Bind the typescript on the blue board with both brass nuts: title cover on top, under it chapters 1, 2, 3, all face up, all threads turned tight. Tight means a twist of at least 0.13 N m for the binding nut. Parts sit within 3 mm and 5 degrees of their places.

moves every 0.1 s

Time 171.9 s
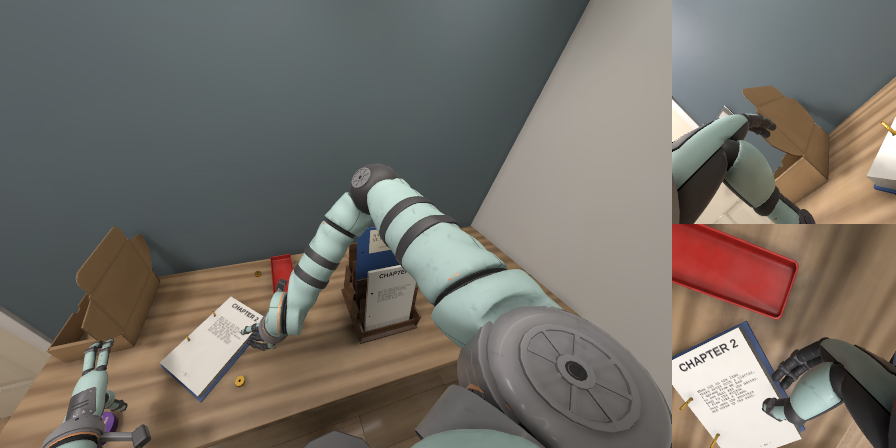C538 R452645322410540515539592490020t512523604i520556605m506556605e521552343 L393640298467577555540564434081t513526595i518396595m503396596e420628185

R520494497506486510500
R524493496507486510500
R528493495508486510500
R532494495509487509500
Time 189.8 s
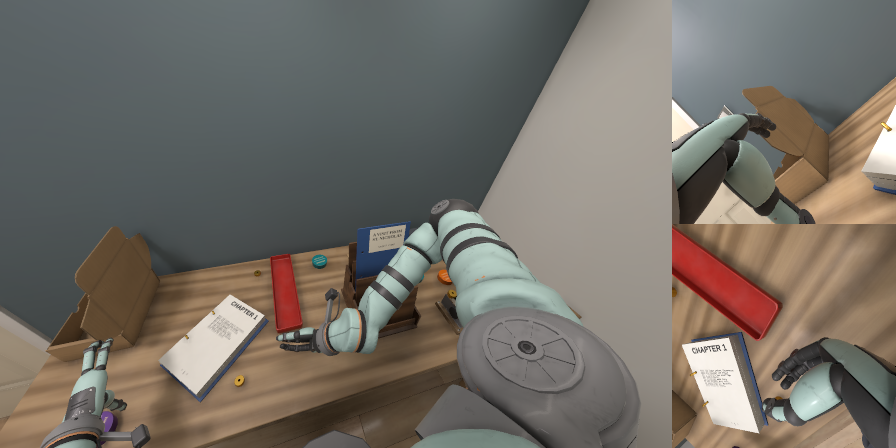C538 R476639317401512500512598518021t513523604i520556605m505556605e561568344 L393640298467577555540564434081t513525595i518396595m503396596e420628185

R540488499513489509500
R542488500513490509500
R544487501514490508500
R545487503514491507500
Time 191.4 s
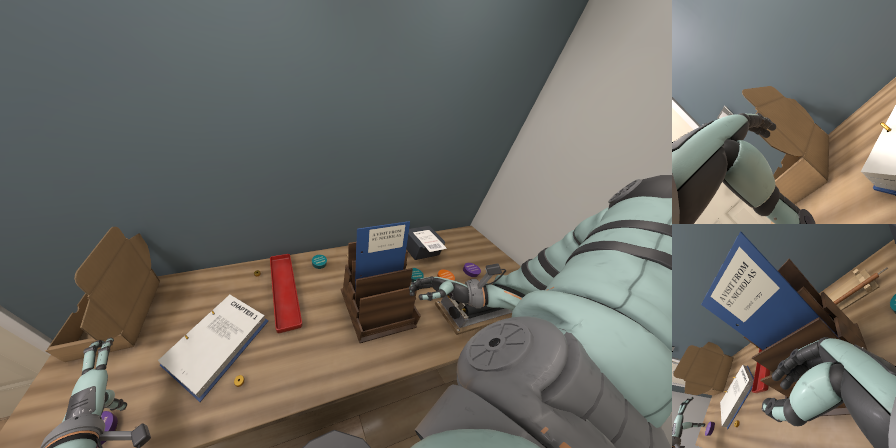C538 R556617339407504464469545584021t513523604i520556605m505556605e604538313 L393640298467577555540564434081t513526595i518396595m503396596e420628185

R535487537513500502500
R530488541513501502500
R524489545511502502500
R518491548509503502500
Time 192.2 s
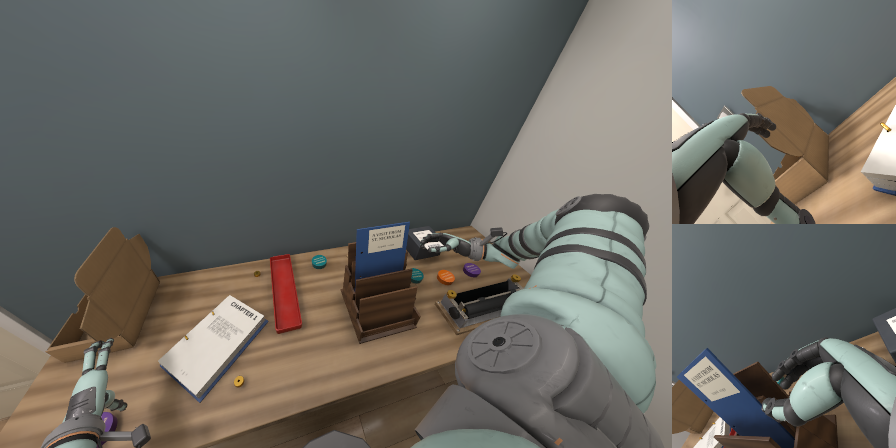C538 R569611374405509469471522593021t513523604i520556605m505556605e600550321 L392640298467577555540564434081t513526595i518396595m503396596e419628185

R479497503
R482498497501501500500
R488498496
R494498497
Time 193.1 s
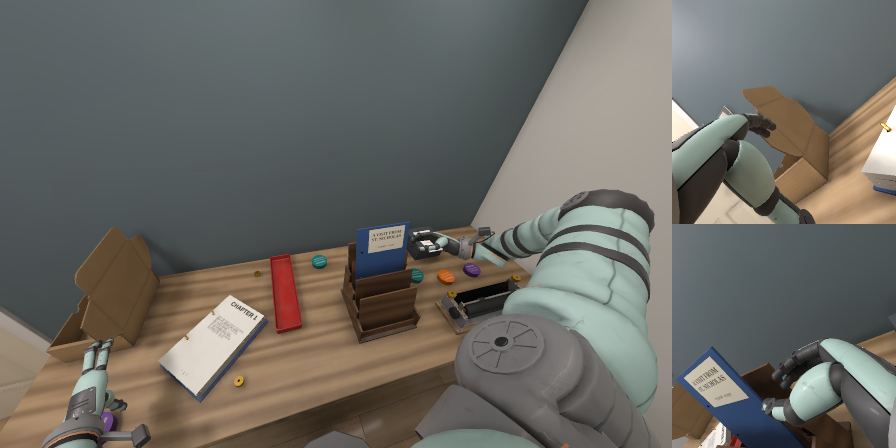C538 R562611374405509470472521594021t513523604i520556605m505556605e599548321 L392640298467577555540564434081t513526595i518396595m503396596e420628185

R493498496
R489498496
R487498495
R488498494
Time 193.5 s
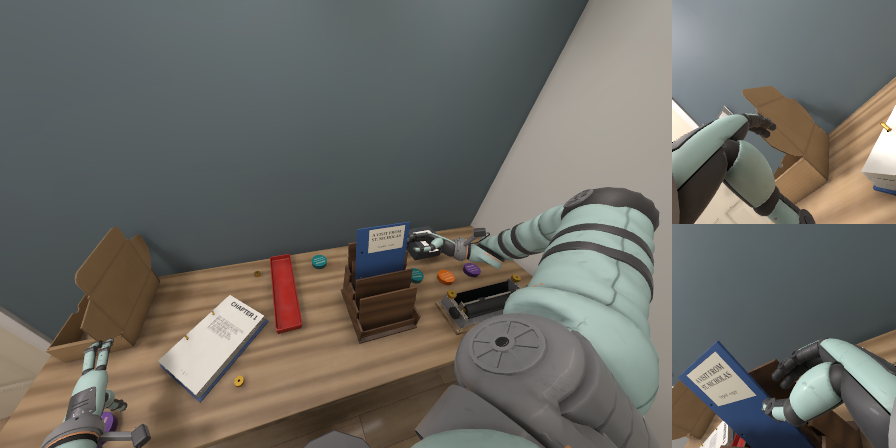C538 R558611373405509470472521594021t513523604i520556605m505556605e600547321 L392640298467577555540564434081t513526595i518396595m503396596e420628185

R489498494
R491498494
R492497494m501500501
R493497493
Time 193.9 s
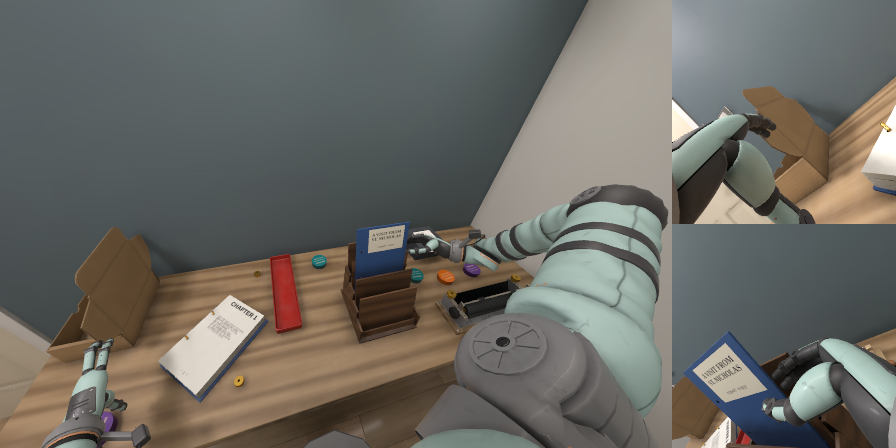C538 R554611371405509470472521594020t513523604i520556605m505555604e600545320 L392640298467577555540564434081t513525595i518396595m503396596e419628185

R493497492m501501501
R495497493
R497498495m500501500
hold
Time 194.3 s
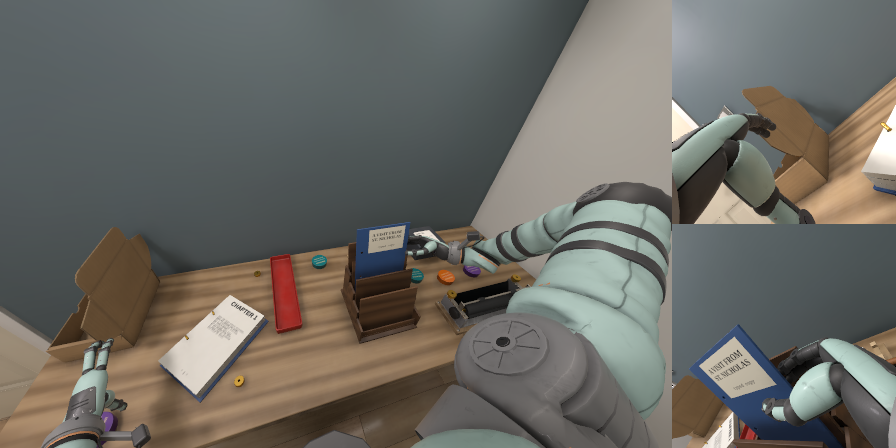C538 R552611368405509470472521594020t513523604i520556605m506556605e601544319 L392640298467577555540564434081t513526595i518396595m503396596e420628185

R499498498
hold
Rm499500500
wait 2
R499499498
hold
R499498498
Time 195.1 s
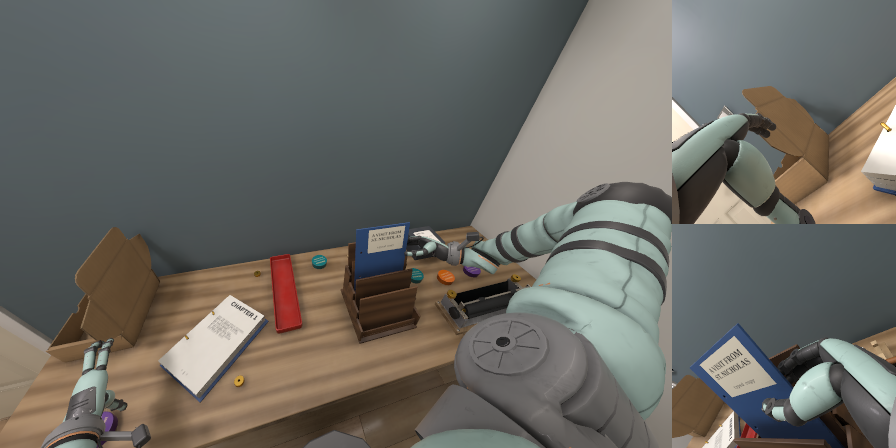C538 R552611368405509470472521594021t513523604i520556605m505556605e601544319 L392640298467577555540564434081t513525595i518396595m503396596e420628185

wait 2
Rm501500500
Rt500504500i500496500m501495500
hold
Ri500496500m500495500
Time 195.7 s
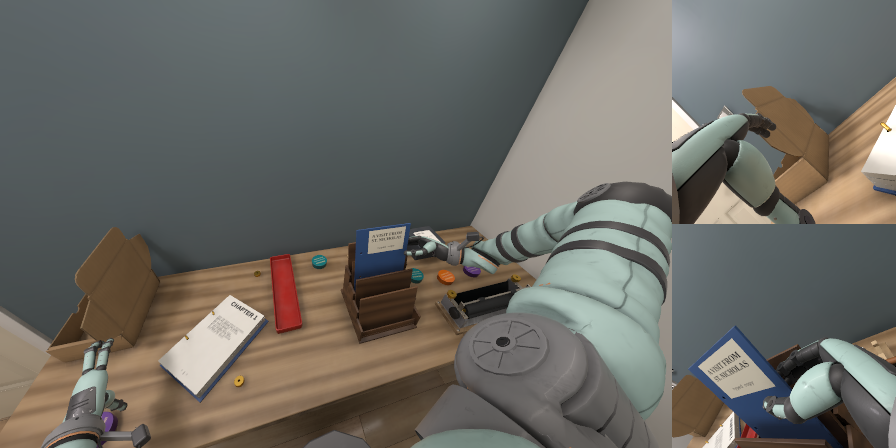C538 R551611368405509470472521594014t513526604i520553605m506552606e601544319 L392640298467577555540564434081t513526595i518396595m503396596e420628185

Rt500503500i500496500m500494499
Rt500503500i500496500m500494499
Rt500503500i500495500m500495500
Rt500503500i500495500m500495500
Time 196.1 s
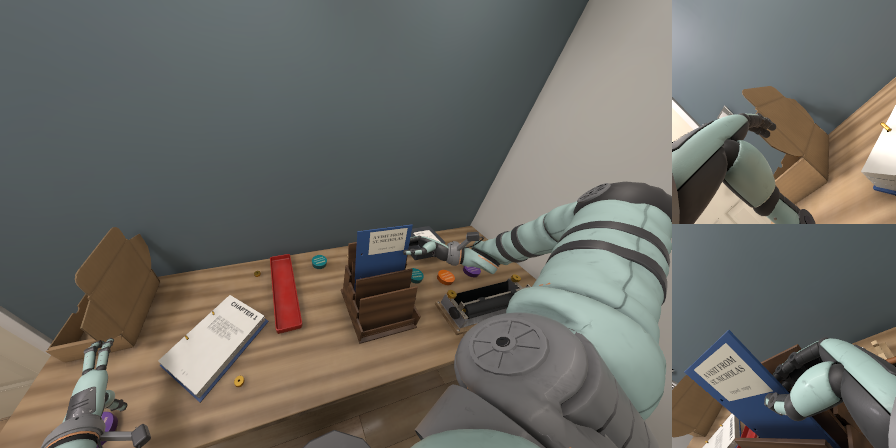C538 R551611368405509470472521594006t513529604i520548605m506546605e601544319 L392640298467577555540564434081t513525595i518396595m503396596e420628185

Rt500504500i500495500m500495500
Ri500495500
Rt499500500i500497500m499499500
Rt500507497i499497498m499496497
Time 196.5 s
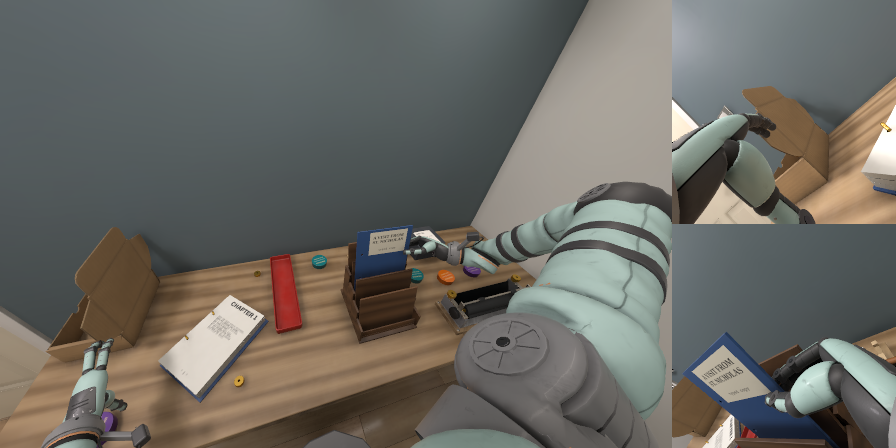C538 R552611368405509470472521594001t513530605i521543606m506544606e601544319 L392640298467577555540564434081t513525595i518396595m503396596e420628185

Rt501515494i498494497m499492496
R500498499500501500500t502521491i497492496m499490494
Rt502519492
R500497499
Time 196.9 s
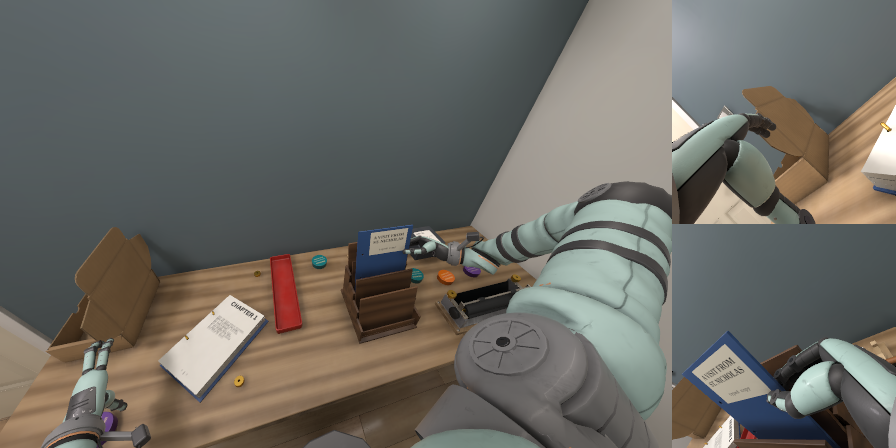C538 R552611368405509471473521594000t513532604i519542605m506543605e601543318 L392640298467577555540564434081t513525595i518396595m503396596e420628185

R499494499
R498487501t503519492
R498478503
R498470504
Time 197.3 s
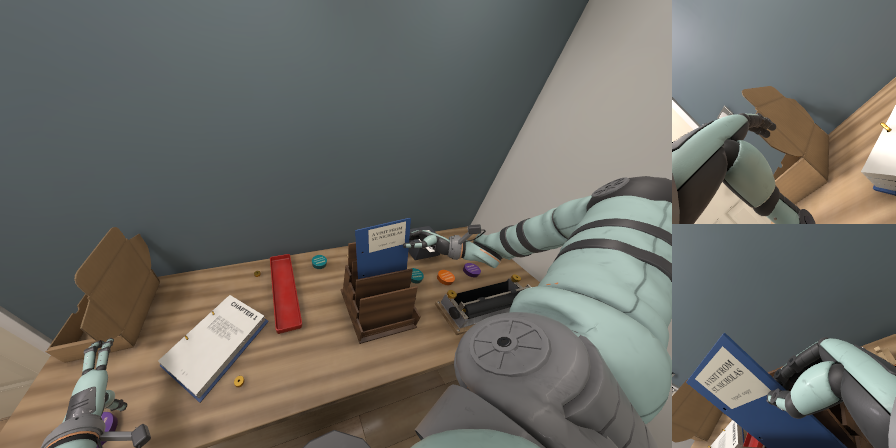C538 R551604369405509471473521594000t513532604i519543605m506543605e602540316 L392640298467577555540564434081t513526595i518396595m503396596e420628185

R498464505
R498460506
R498457507
R497457507
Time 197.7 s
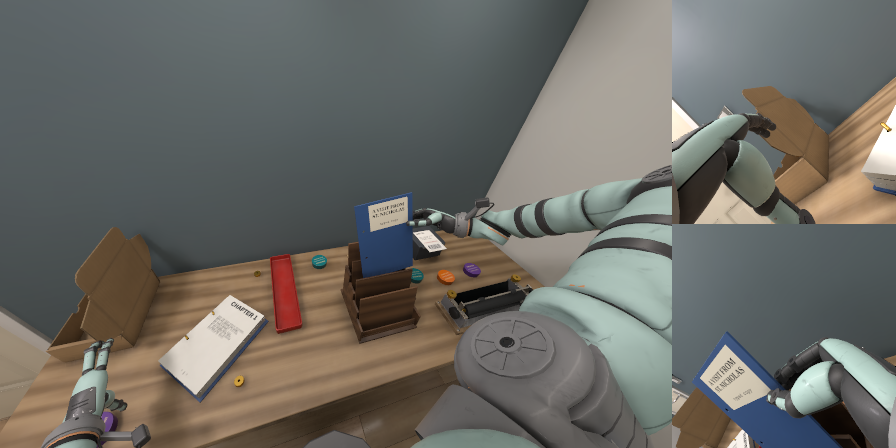C538 R550587373405509471473522594000t513532604i519543605m506542604e604533310 L392640298467577555540564434081t513526595i518396595m503396596e420628185

R497459507
R498465506
R499475504e503497492
R499485501
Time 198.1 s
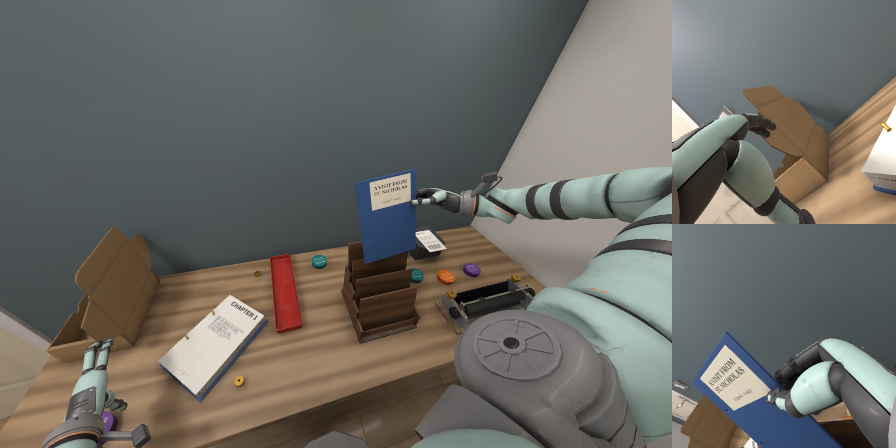C538 R549575375405509471473521594000t513532604i519543605m506542604e605529305 L392640298467577555540564434081t513526595i518396595m503396596e420628185

R499492499
hold
R500498498
hold
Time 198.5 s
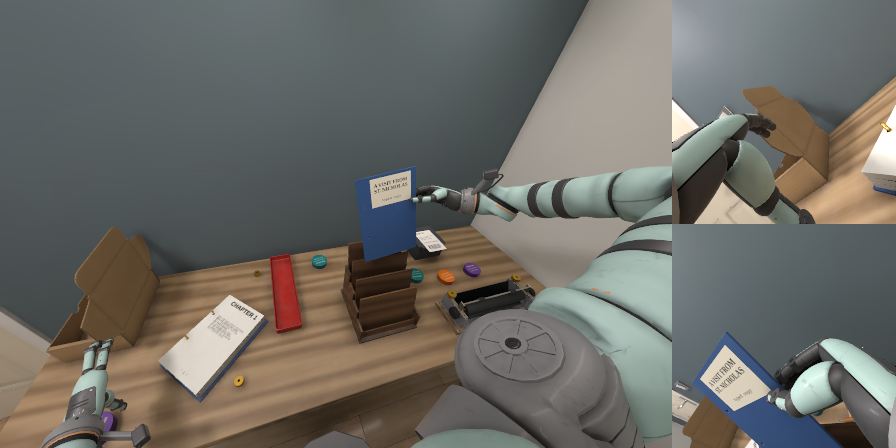C538 R549574375405509471473521594000t513532604i519543605m506542604e605528304 L392640298467577555540564434081t513526595i518396595m503396596e420628185

hold
R493500495498500501500
R484502491494501502500
R472505485489503503500
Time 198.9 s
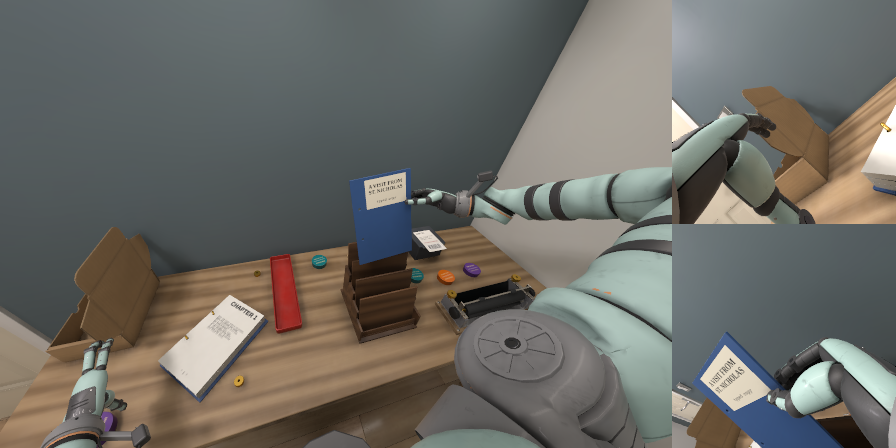C538 R544575373404505471474527593000t513532604i519543605m506542604e605528304 L392640298467577555540564434081t513525595i518396595m503396596e419628185

R462508481486504503500
R458511479484504503500
R457514479483504504500
R457517480483504504500t501519492m498490495
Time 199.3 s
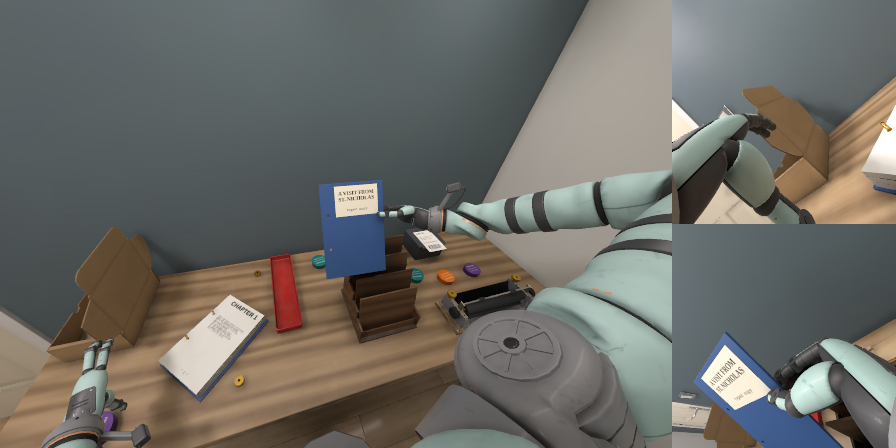C538 R526581365403493478477548585000t513532604i519543605m506542604e605528305 L393640298467577555540564434081t513525595i518396595m503396596e420628185

R458519481483504504500
R459520481483505504500
R460521481483505504500m500491496
R461523482483505504500
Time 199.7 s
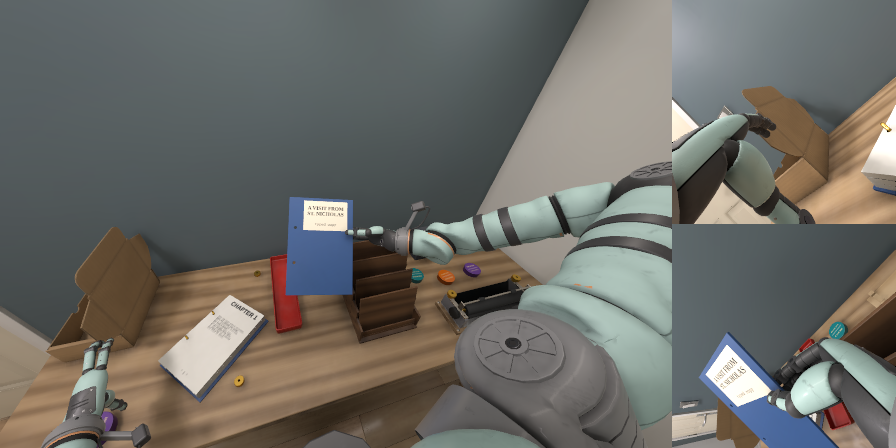C538 R508591358402482488479567571000t512532604i519543605m504542605e602535313 L393640298467577555540564434081t513525595i518396595m503396596e420628185

R461524483483506503500
R461525483483506503500
R462525482483506503500e475525531
R463526483483507502500e471525531
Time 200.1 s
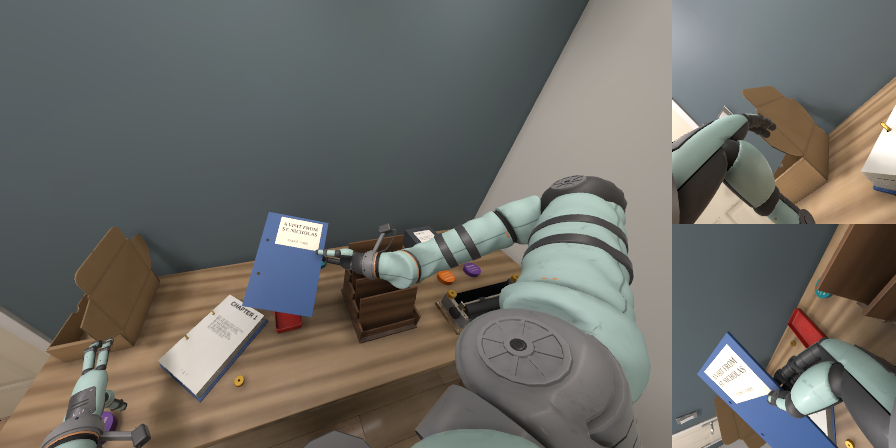C538 R491602351403476502481582554000t512532604i519543605m504542605e594545326 L393640298467577555540564434081t513526595i518396595m503396596e420628185

R463525483483507501500
R464525482483507501500
R465524481483508500500
R465522481483508500500
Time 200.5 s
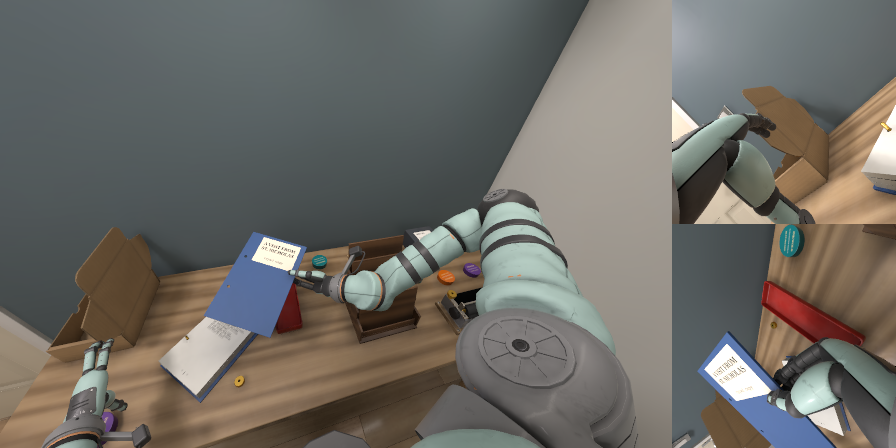C538 R475614344404478519485593532000t512532604i519543605m504542605e579558338 L393640298467577555540564434081t513526595i518396595m503396596e420628185

R465521481483508499500
R465520480483508499500
R466519479483508498500
R467517479484507497500e456519507
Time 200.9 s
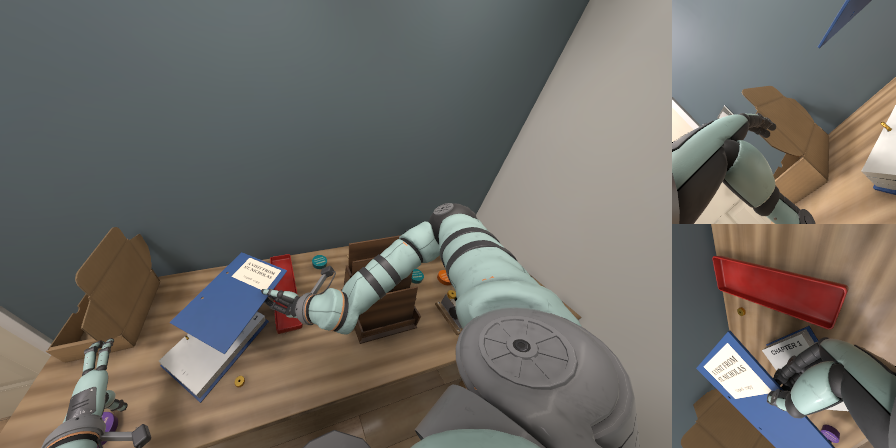C538 R460623336407487534489599509000t512532604i519543605m504543605e561570343 L393640298467577555540564434081t513525595i518396595m503396596e420628185

R467515479484507497500e455516504
R468513478484507497500
R471512480485507497500
R479514485489505498500
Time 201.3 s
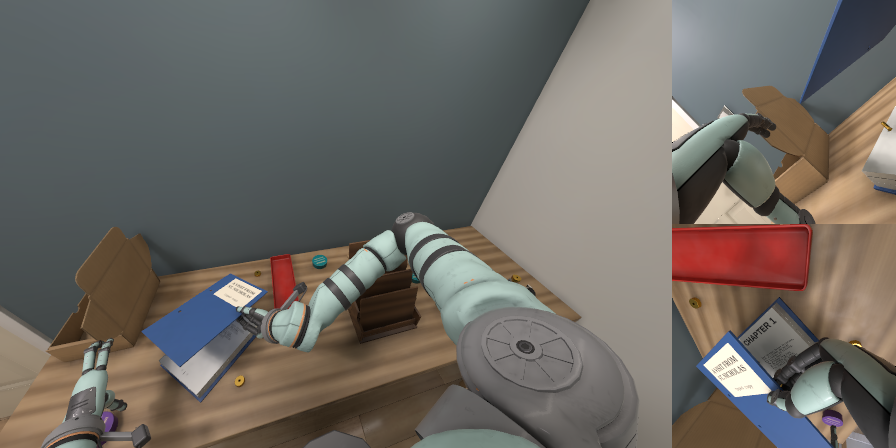C538 R447630327411500545493599488000t512532604i519543605m504543605e543577344 L393640298467577555540564434081t513525595i518396595m503396596e420628185

R488516490493503498500
R495518495t501519492i499493497m500490494
R500517498
R501513499
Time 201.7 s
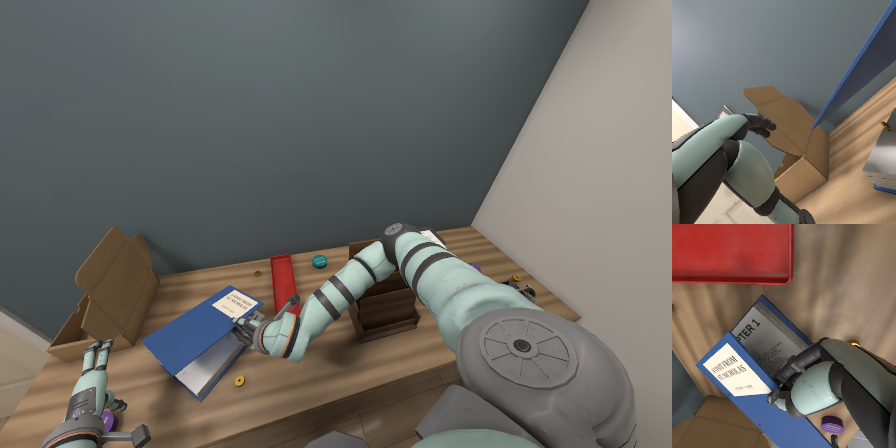C538 R444639326412503547495598484000t512532604i520543605m504542605e538583342 L393640298467577555540564434081t513525595i518396595m503396596e420628185

R501508500
R501504500
hold
hold
hold
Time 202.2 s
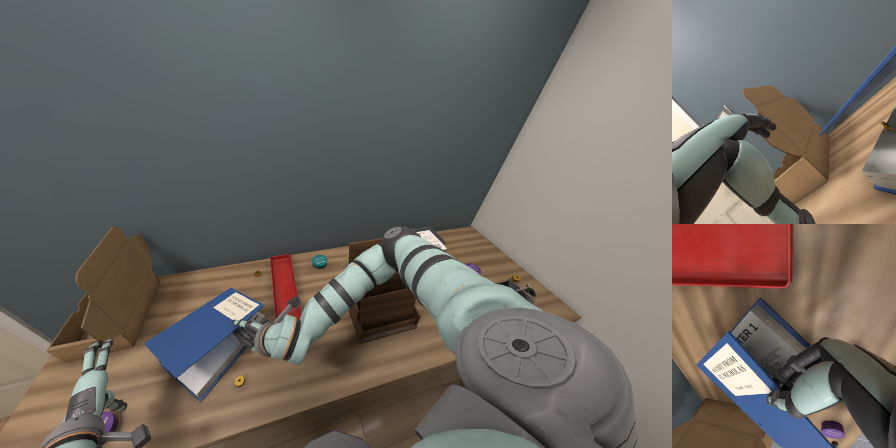C538 R444641326412503547495599484000t512532604i520543605m504542605e538585341 L393640298467577555540564434081t513525595i518396595m503396596e420628185

R501498499
hold
R502498499
hold
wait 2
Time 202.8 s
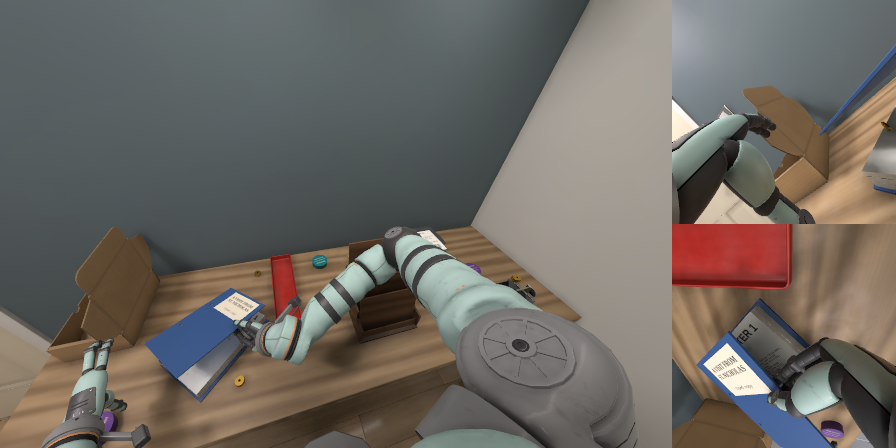C538 R445641326412503547495599484000t512532604i520543605m504542605e539585341 L393640298467577555540564434081t513525595i518396595m503396596e420628185

R501501500502499500500
R501504500505498499500
R501507500507497497500
R501508501508496497500
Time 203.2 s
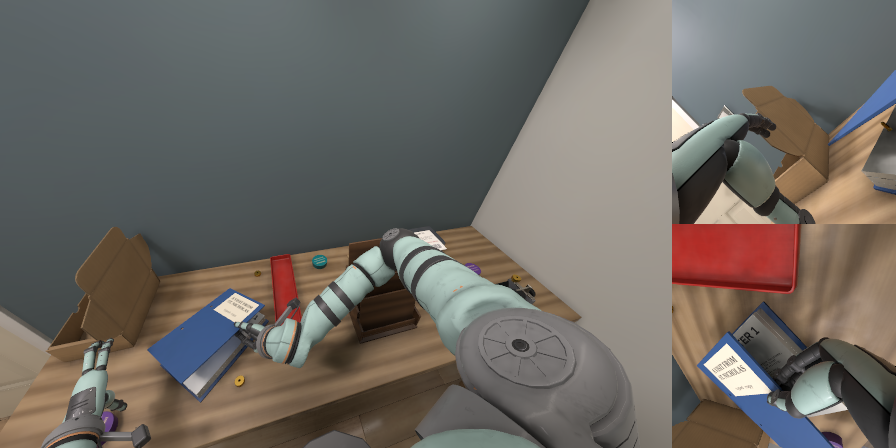C538 R445643326410502544498600491000t512532604i520543605m504542605e538585341 L393640298467577555540564434081t513525595i518396595m503396596e420628185

R501507501507496497500
R501505500506497498500
hold
hold
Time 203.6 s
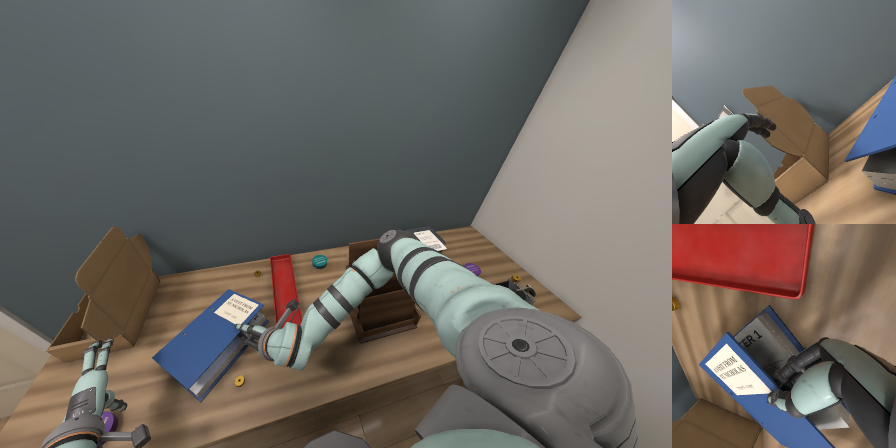C538 R445646326409501541501600498000t512532604i520543605m504542605e537586340 L393640298467577555540564434081t513525595i518396595m503396596e420628185

R501499499500500500500
hold
hold
hold
R500499498500501500500
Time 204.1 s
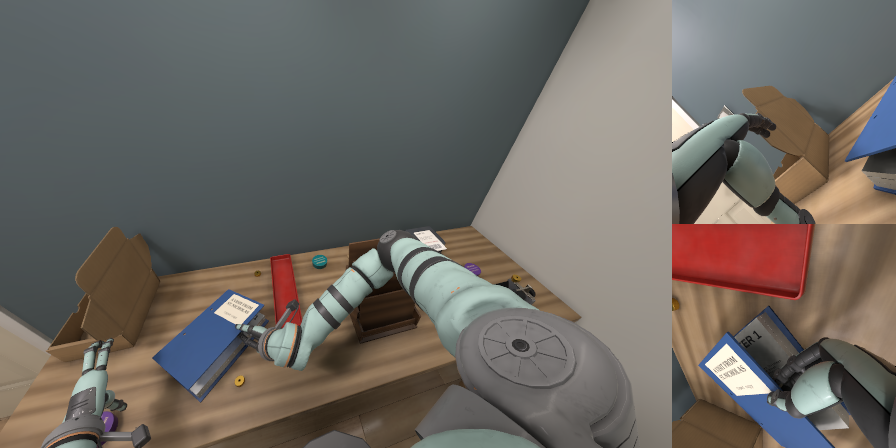C538 R445646326409502541501600498000t512532604i520543605m504542605e537586340 L393640298467577555540564434081t513525595i518396595m503396596e420628185

R500501497501501501500
R501503497501501501500
R501504499
R501505500
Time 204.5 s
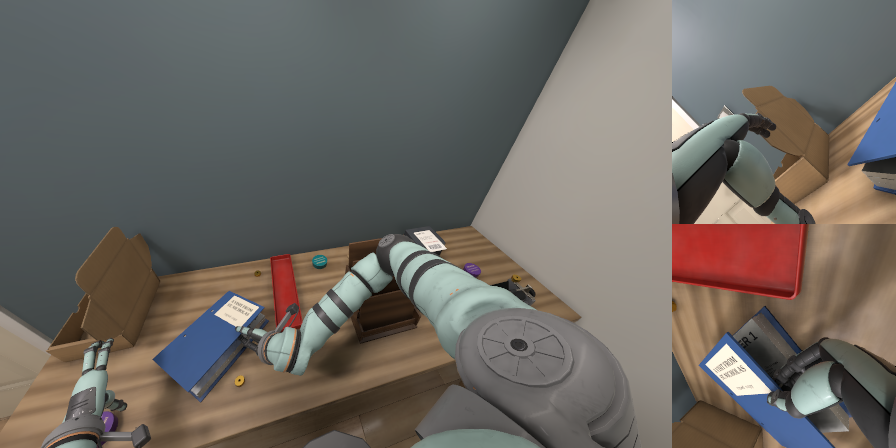C538 R445647326409501542500600499000t512532604i520543605m504542605e536588339 L393640298467577555540564434081t513525595i518396595m503396596e420628185

R501506499
R501505499
R500503499
R500501499i499494497m500490494
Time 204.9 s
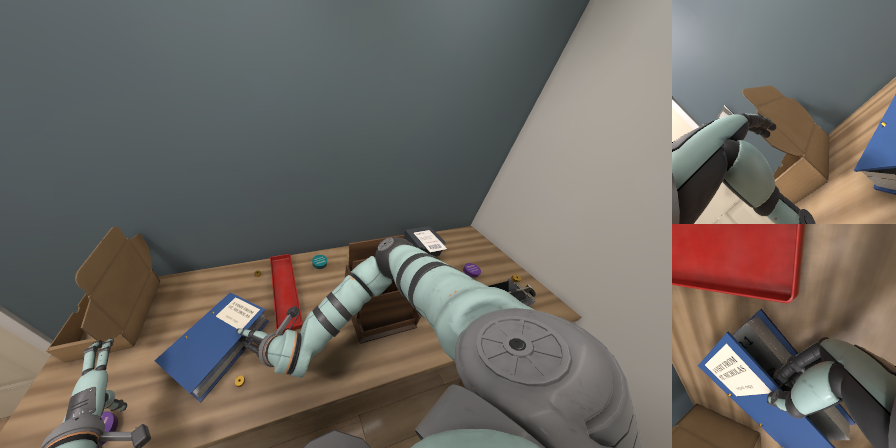C538 R445650326409501542500600499000t512532604i520543605m504542605e536590338 L393640298467577555540564434081t513525595i518396595m503396596e420628185

hold
hold
Rt501520491i498495498
Rt500515494i498497499m498492496 Lt500497501i500503502m500503502
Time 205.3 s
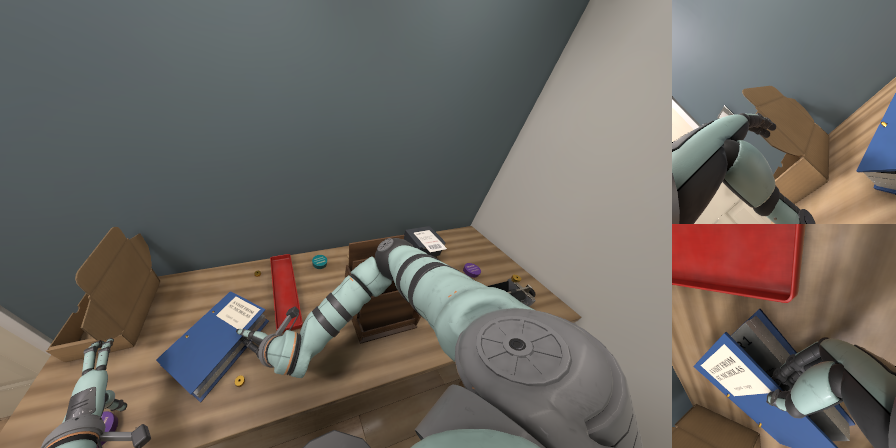C538 R445650325409501542500600499000t512532604i520542604m506542605e536590338 L393640298467577555540564434081t513525595i518396595m503396596e420628185

R501497500499500498500t500505499i499499500m499497499 Lt500495503i500505503m500505503
R500497500498500495500t500499500i501500500m500501500 Li500505504m500505504
R499497500496500491500t500499500i501501500 Lt500498502i500504503m500505503
R499496500494500487500t500498499i501502499m501502499 Lt500499501i500504503m500504503
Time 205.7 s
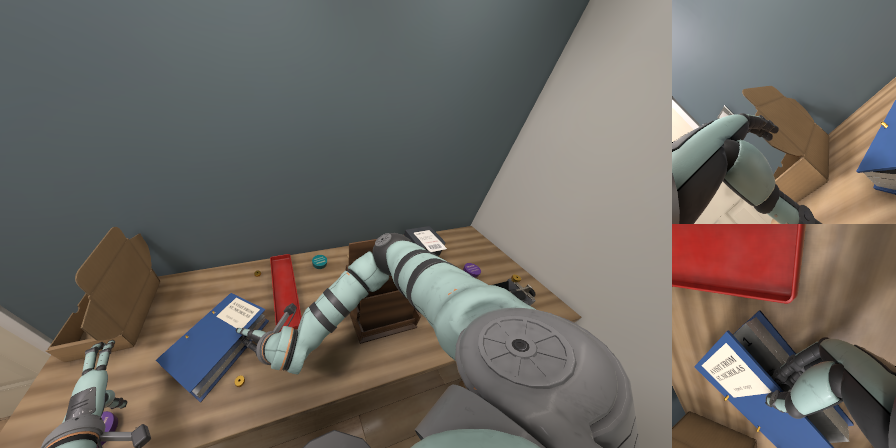C538 R445650326410509542508600496001t512530604i521544605m506544605e534586340 L393640298467577555540564434081t513521597i518401598m503401600e420628185

R499496500493500485500t500498500i500503500m500503500 Lt500499501i500506503m500505503
R499497499493500484500t500495500i501507500m500508500 Lt500498501i500506503m500504503
R501499499493500484500t500493501i500511501m501513500 Lt500496502i500505503m500505503
R502500498493500485500t500495500i500511500m499510500 Lt500496502m500505503
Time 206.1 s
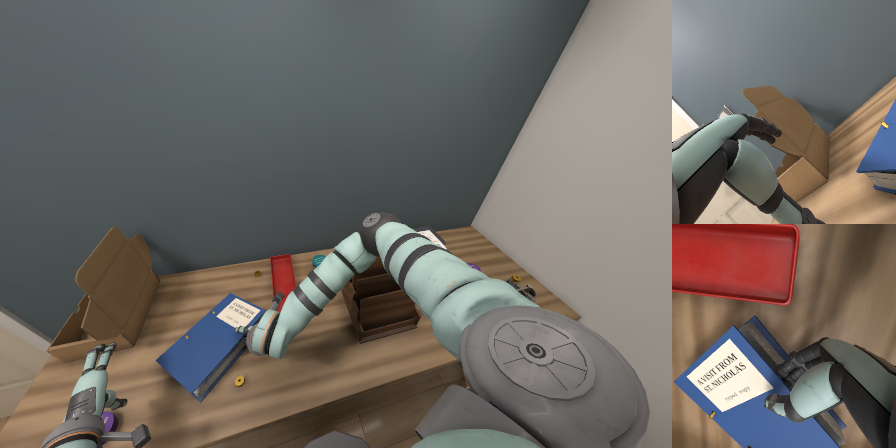C538 R445651326414534539530594486012t512526604i521550605m506551605e525575342 L393640298467577555540564434081t513519599i517407602m503406603e420628185

R503502498494500486500i499509500m499505500 Lt500496502i500504502m500506502
R504504498494500487500i498505500 Lt500496502i500505502m500506501
R505505497495500489500i499501500 Lt500496502m500505500
R505505496496500491500i499502501 Lt500495502m500505500
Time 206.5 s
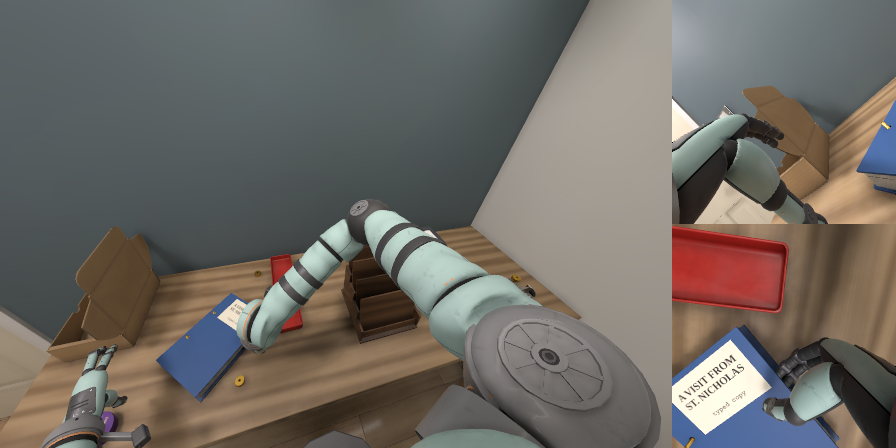C538 R446653325423553535548585478021t512523604i520558605m506556605e519568341 L393640298467577555540564435081t513514601i517412604m503413605e420628185

R507502496498500495500i500499500 Lt500496502m500506500
R509498495499500498500i500498500 Lt500496502i500506501m500506500
R511490494 Li500508501m500506500
R510482495 Lt500497501m500505500
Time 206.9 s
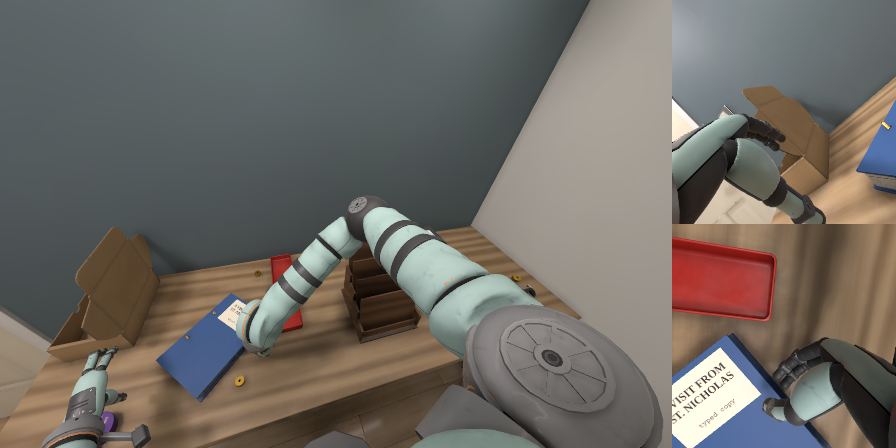C538 R450653323425557534552582476021t512523604i520557605m506556605e519566342 L393640298467577555540564434078t513510604i517417605m503420605e420628185

R508473496 Lt500497501i500505500m500506500
R506467496 Li500504500m500505500
R503463497 Lt500494500i500504500m500505500
R502464499 Li500505500m500505500
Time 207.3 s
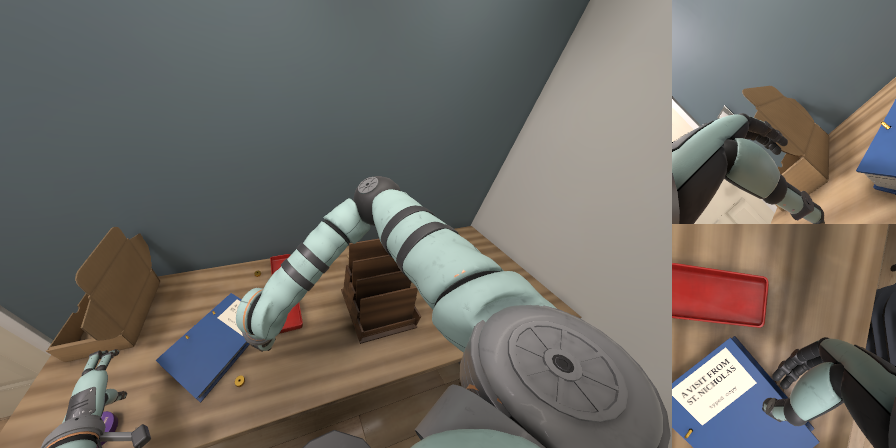C538 R452640321425557534552582476020t512523604i520556605m506556605e521556343 L393640298467577555540564434069t513506605i517423605m504426605e420628185

R501471500 Lt500495500m500505500
R500481499 Lt500496500i500504500m500505500
R500490500 Lt500494500i500505500m500505500
Lm500505500
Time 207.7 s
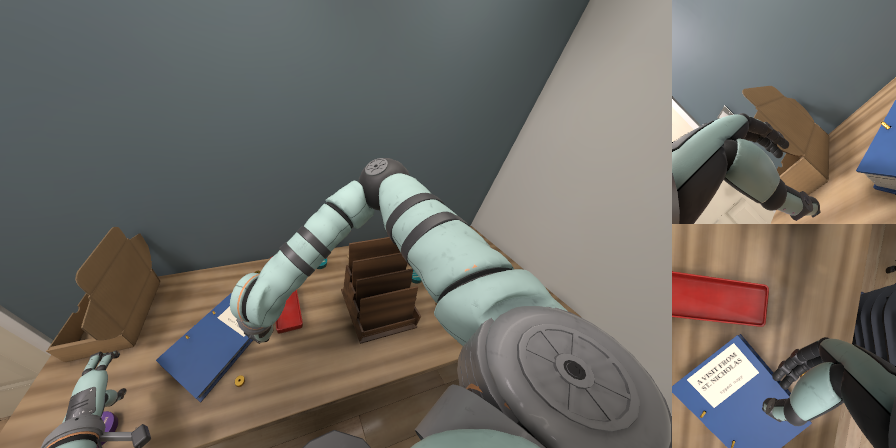C538 R452631321425557534552582476020t512523604i520556605m506556605e523549343 L393640298467577555540564435057t513500605i517428605m504432605e420628185

Lt500495500i501505500m500505500
Lt500495500i501505500m500505500
Lt500495500i500505500m500505500
Lt500495500i500505500m500505500
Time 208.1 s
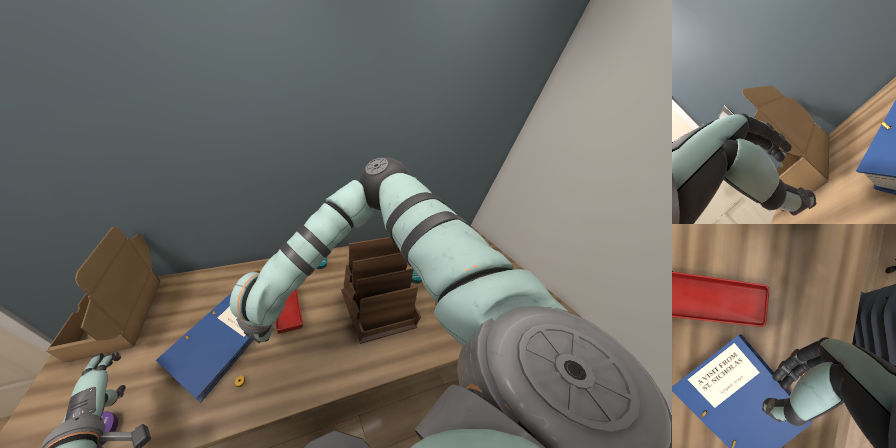C538 R452631321425557534552582476020t512523604i520556605m506556605e523549343 L393640298467577555540564434045t513493605i518434605m504438605e420628185

Lt500495500i500505500m500505500
Lt500495500i500505500m500505500
Lt500495500i500505500m500505500 B501503500
Lt500495500i500505500m500505500 B505513500
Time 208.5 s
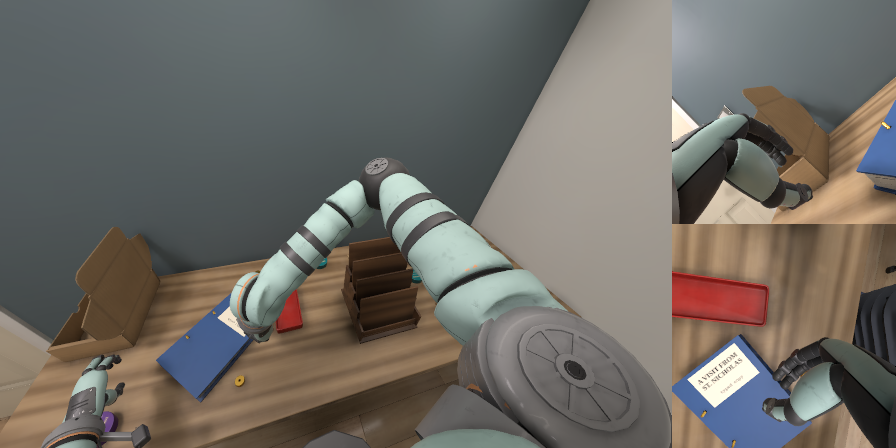C538 R452631321425557534552582476020t512523604i520556605m506556605e522549343 L393640298467577555540564434033t513488605i518440605m504444605e420628185

Lt500495500i500506500m500505500 B510525500
Lt500495500i500506500m500505500 B514537500
Lt500495500i500506500m500505500 B518547500
Lt499495500i500506500m500505500 B521553500
